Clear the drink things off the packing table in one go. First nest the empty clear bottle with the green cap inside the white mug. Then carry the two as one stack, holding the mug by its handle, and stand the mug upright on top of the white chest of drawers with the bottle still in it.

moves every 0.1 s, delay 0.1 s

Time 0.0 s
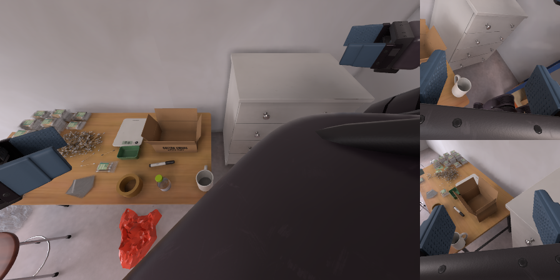C556 R577534337418521553554501584094e637548233 L442547279569521569571464440094e404598186

hold
R493502503498499500500
R483505509495497500500
R469510517492495499500
R459515524490495498500
R452520526490495497500
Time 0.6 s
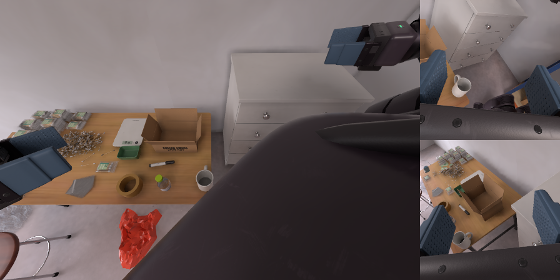C556 R569537342416525547550507586094e641544240 L442547279569521569571464440094e403598186

R450525526491496497500
R449531521492496498500
R450536515492496499500
R452540507492495501500
R454543501493495502500
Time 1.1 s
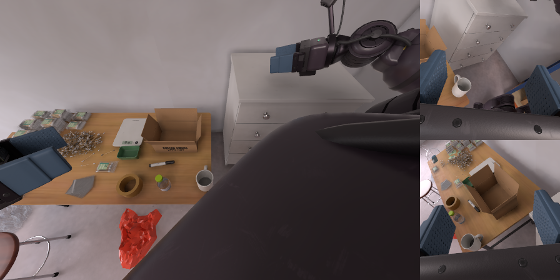C556 R544552353413534536544519588094e647530273 L442547279569521569571464440094e404598186

R457546495494495503500
R461549491494495502500
R466552488494496501500
R470554486494497500500
R473555484495499498500
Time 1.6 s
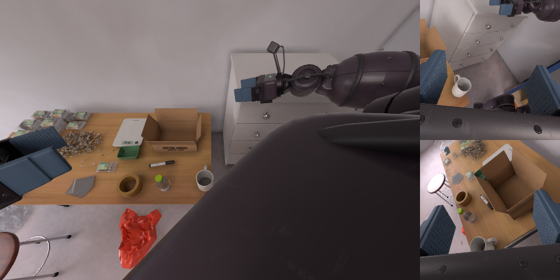C556 R524576349409534525536530589094e640534299 L442547279569521569571464440094e403598186

R476555484495500496500e472494554
R478552484496501494500e467492557
R482549486496502492500e465498550 Le500499499
R484544486497502490500e466503543
R485541485496502489500e468509536
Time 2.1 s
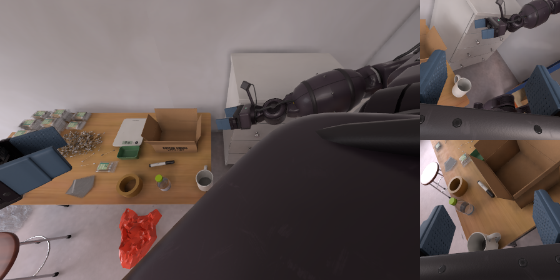C556 R512602342413543523539533586094e626534324 L442547279569521569571464440094e403598186

R485537484496502488500e468516529
R485534483495502487500e472520523
R485534479494502485500e473526519
R483535476493502482500e471533516
R482535472491502479500e471541511
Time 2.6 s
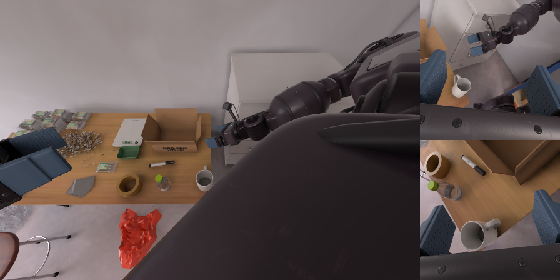C556 R504620333426563522550530582094e612543337 L442547279569521569571464440094e403598186

R482533467490503475500e468550505
R485534462488503471500e459554504
R486533461487504469500
R489531464487505469500
R492526470490505472500
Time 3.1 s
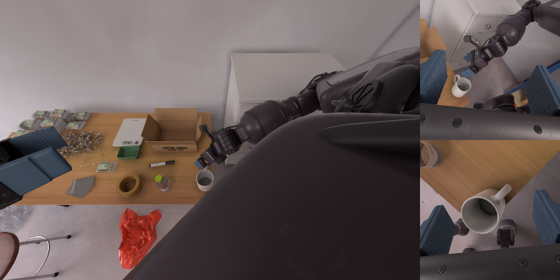C556 R496637315463592511565518574094e594568341 L442547279569521569571464440094e403598186

R495522475492505475500
R496519481494505480500
R496515487495504485500
R498509493497502491500
hold
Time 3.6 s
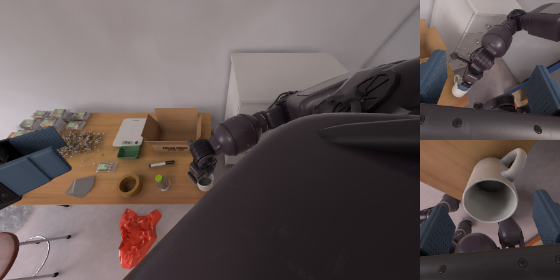C556 R493647305498600501574501567094e573583339 L442547279569521569571464440094e403598186

hold
hold
hold
R503509497
R505519494
R505527493
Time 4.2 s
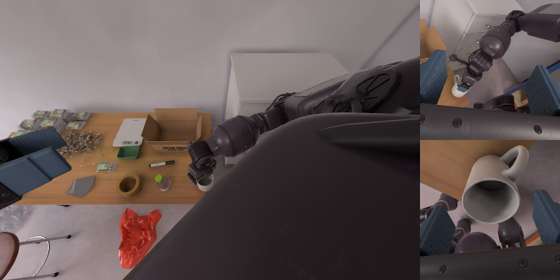C556 R494649304500600500574500567094e571585339 L442547279569521569571464440094e403598186

R502527497
R500523499
R500517500
R500509500
hold
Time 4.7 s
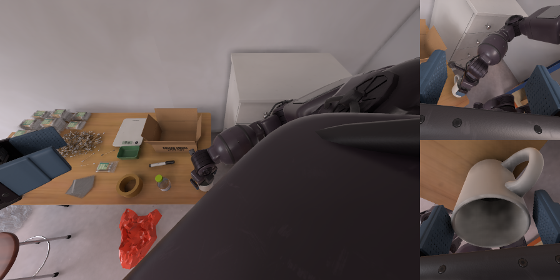C556 R495661303500600500574500567094e571589335 L442547279569521569571464440094e403598186

hold
R500500500500500500479
hold
hold
hold
hold
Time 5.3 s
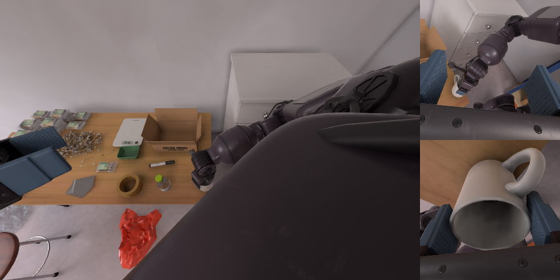C556 R495661303500600500574500567079e571589335 L442547279569521569571464440094e403598186

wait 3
R500499500500505500500
R500497500500510500500
R500496500500515500500
R499496500500520500500
R500498500500529500500e510511483
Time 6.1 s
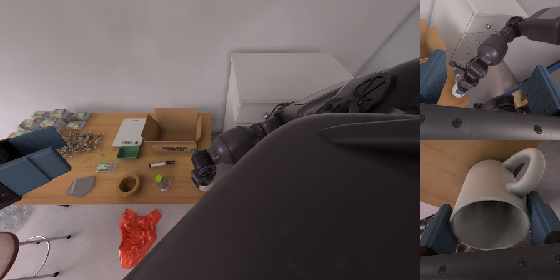C556 R495660303500600500581500558079e572590333 L442547279569521569571464440094e403598186

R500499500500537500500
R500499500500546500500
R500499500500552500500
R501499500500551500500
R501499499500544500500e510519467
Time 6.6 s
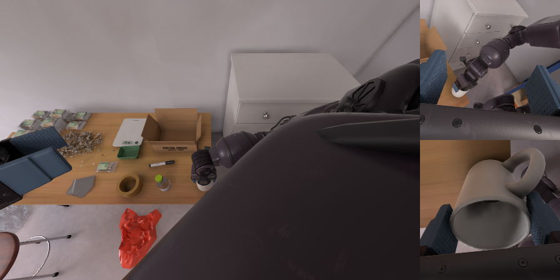C556 R494660303500600500600500494079e578598322 L442547279569521569571464440094e403598186

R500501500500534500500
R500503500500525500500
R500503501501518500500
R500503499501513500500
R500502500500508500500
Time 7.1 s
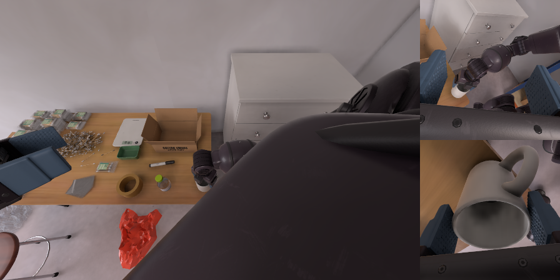C556 R495660303500600500581500441081e581604310 L442547279569521569571464440094e403598186

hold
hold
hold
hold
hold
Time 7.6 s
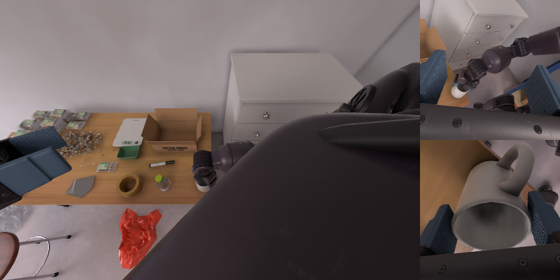C556 R495661303500600500576500435082e581605308 L442547279569521569571464440094e403598186

hold
hold
R500500500500500500515
hold
hold
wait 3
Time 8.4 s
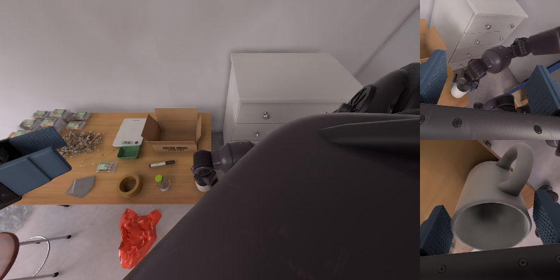C556 R495661303500600500576500435094e581605308 L442547279569521569571464440094e403598186

R499493500501499500500
R499480500501498500500
R497471500504492502500
R493470501509483504500
R488476501514475505500
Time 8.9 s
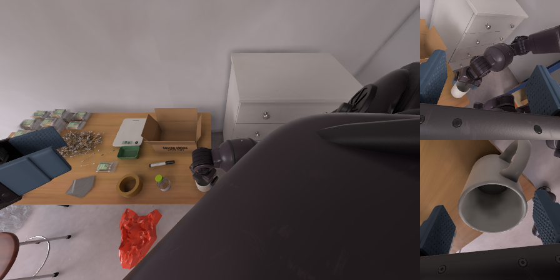C556 R494653303498600504581504441094e581604310 L442547279569521569571464440094e403598186

R482481501516473505500
R479487501516472506500
R477491501515472506500
R477494500515472506500
R477495499516473506500
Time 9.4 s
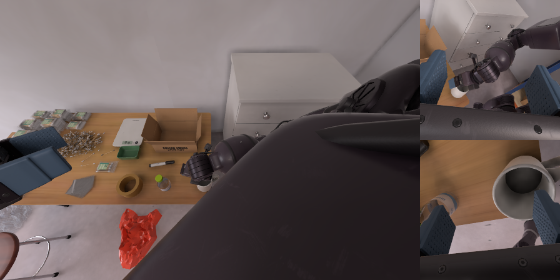C556 R484645303481595525597523488094e575599321 L442547279569521569571464440094e403598186

R478495499516473506500
R478495499515472506500
R478495499515472505500
R478495499516472506500
R478495498516472506500
